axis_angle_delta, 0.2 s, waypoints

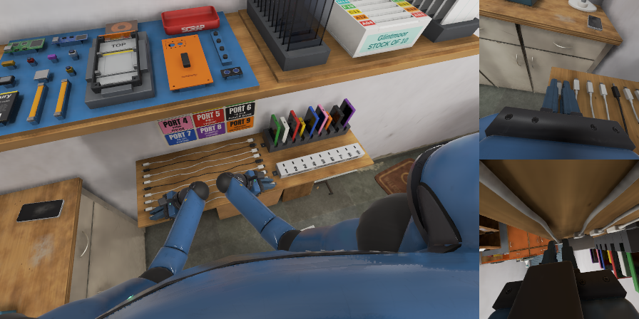R 418 -246 23, 1 -83 -56, 100 1 0, 15. L 416 234 23, 0 87 -50, 100 0 0, 11. Base. Camera 96 -19 839, 50 -14 -86, -27 -96 0

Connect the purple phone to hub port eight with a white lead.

right position: -0.4 -0.1 2.1; rotation: 0.08 -0.94 -0.33 2.2; gripper: 0.0
left position: 0.2 -1.0 2.3; rotation: -0.98 -0.18 -0.10 2.2; gripper: 0.0
base: 0.0 0.0 0.0
